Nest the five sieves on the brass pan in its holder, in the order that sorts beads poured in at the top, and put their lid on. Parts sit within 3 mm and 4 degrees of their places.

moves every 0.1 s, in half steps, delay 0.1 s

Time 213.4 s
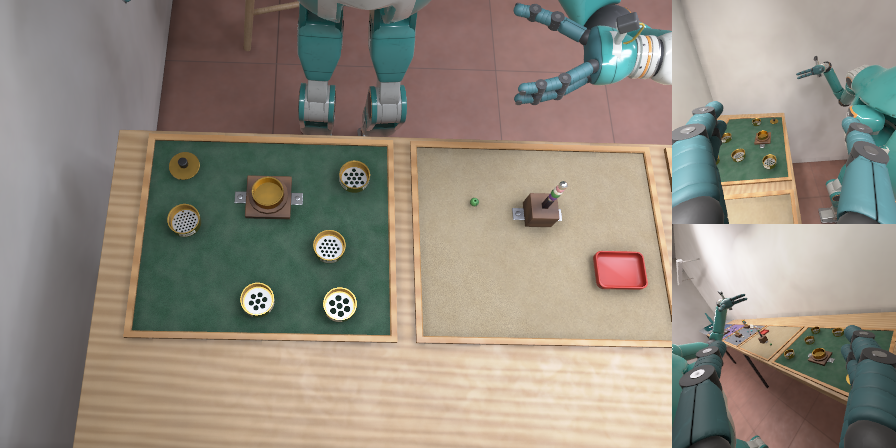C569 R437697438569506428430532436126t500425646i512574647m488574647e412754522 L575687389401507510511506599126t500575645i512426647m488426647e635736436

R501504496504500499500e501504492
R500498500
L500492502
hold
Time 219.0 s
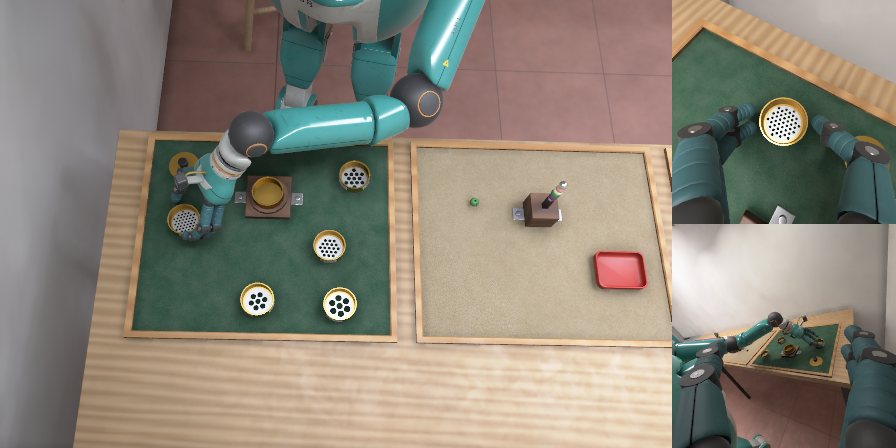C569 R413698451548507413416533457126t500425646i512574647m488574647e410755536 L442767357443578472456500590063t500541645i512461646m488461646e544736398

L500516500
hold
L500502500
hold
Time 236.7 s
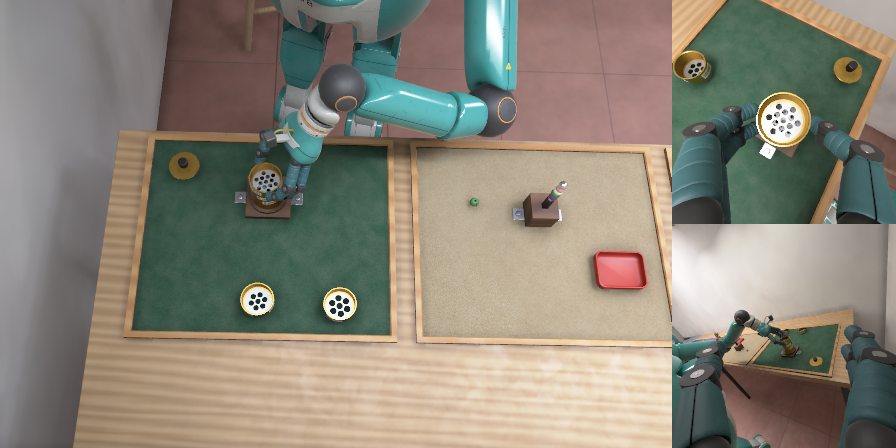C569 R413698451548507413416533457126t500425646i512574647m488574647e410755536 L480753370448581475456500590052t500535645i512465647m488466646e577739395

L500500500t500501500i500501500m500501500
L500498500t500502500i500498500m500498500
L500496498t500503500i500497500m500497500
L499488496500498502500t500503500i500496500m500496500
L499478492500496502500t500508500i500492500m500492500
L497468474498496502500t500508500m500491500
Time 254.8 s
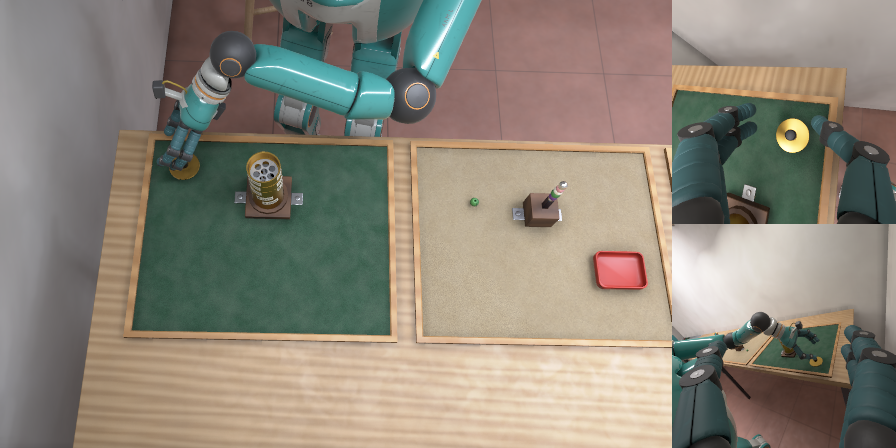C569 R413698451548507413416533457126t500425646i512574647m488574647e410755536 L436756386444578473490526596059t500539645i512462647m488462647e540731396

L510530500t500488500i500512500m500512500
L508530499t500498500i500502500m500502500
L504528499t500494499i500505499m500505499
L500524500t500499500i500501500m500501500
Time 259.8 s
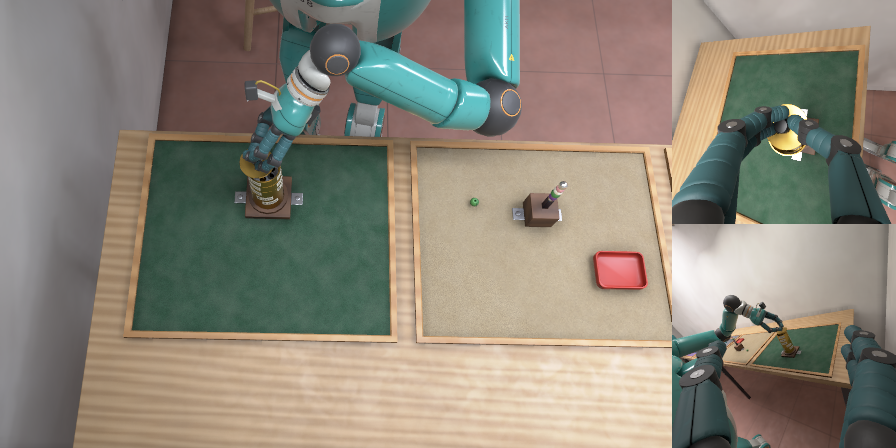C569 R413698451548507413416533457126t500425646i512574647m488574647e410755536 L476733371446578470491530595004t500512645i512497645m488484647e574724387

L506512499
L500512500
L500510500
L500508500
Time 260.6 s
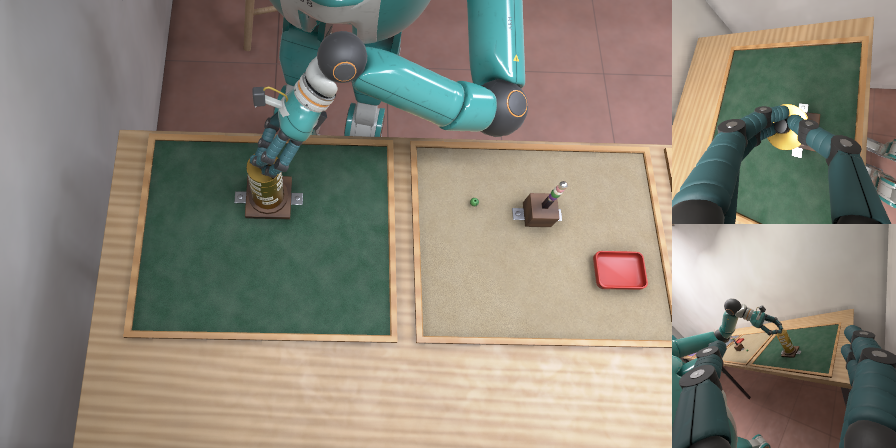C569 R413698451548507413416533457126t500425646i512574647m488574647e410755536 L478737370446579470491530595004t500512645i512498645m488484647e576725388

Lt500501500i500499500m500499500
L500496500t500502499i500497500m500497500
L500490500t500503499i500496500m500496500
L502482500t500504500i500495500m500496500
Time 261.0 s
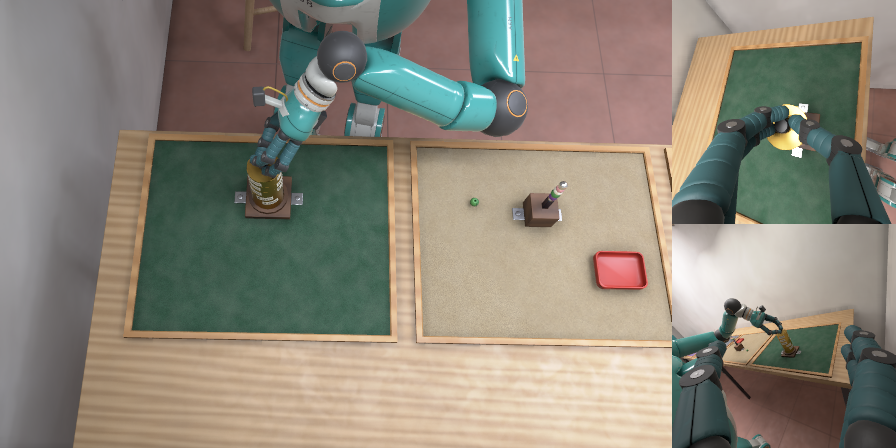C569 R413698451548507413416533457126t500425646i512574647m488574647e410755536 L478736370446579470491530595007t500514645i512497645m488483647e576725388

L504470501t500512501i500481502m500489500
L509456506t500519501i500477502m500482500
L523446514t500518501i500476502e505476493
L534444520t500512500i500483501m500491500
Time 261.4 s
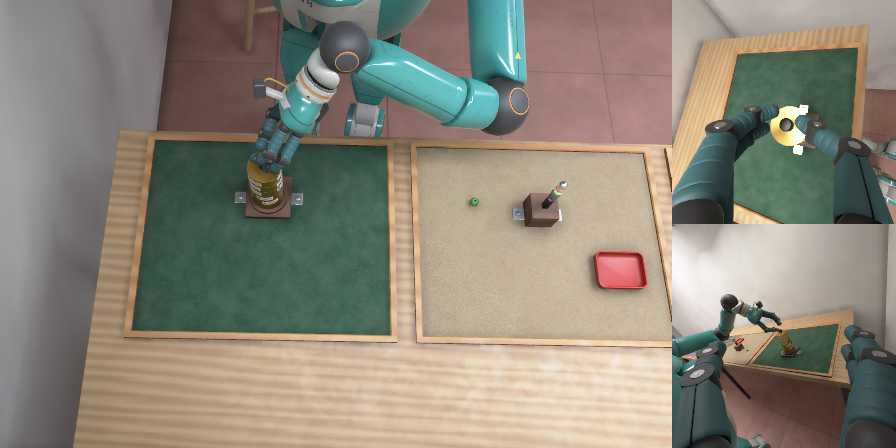C569 R413698451548507413416533457126t500425646i512574647m488574647e410755536 L479730371446579470491530595030t500525646i512482646m488473647e576721387

L539454524i500490500
L538464522
L531474517i500497500
L520484511
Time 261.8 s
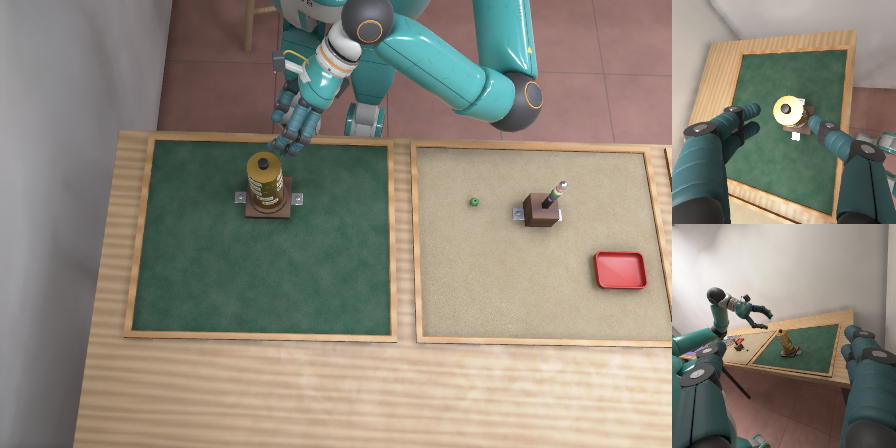C569 R413698451548507413416533457126t500425646i512574647m488574647e410755536 L487720376446578469491531595054t500536646i512466647m488465647e580717386

L509492506i500499500
hold
L500500500
hold
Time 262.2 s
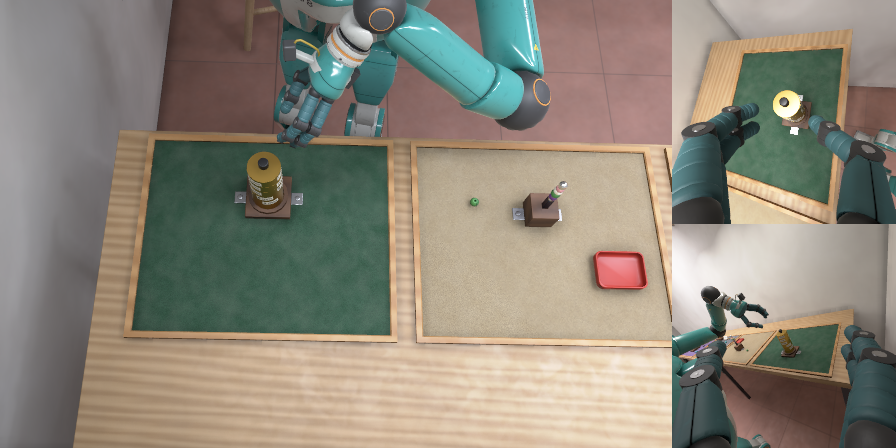C569 R413698451548507413416533457126t500425646i512574647m488574647e410755536 L490717377446579470491530595055t500536646i512465647m488465647e582715386

hold
hold
hold
hold
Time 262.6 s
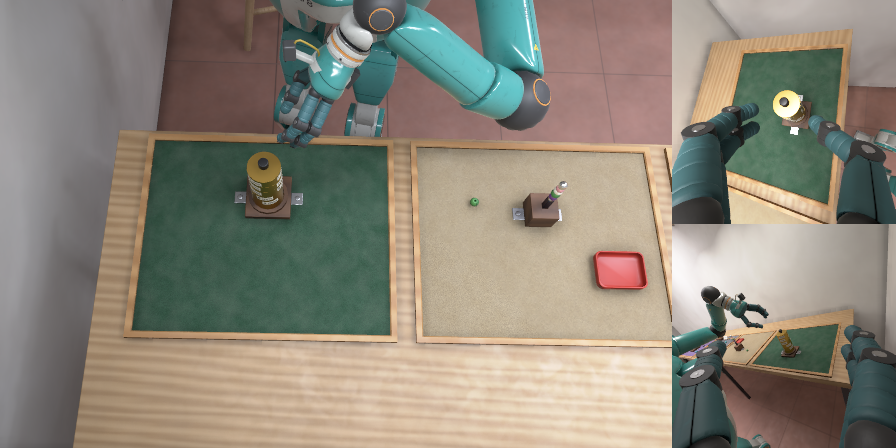C569 R413698451548507413416533457126t500425646i512574647m488574647e410755536 L490717377446579470491530595055t500536646i512465647m488465647e582715386

hold
hold
hold
hold
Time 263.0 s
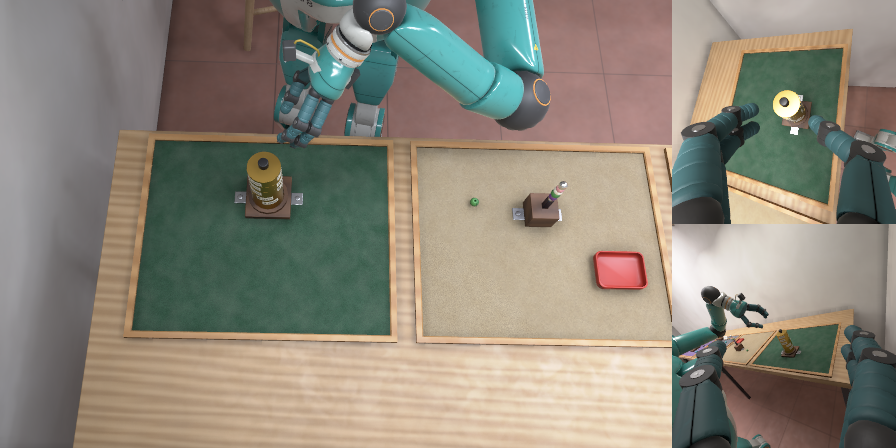C569 R413698451548507413416533457126t500425646i512574647m488574647e410755536 L490718377446579470491530595055t500536646i512465647m488465647e582715386

done
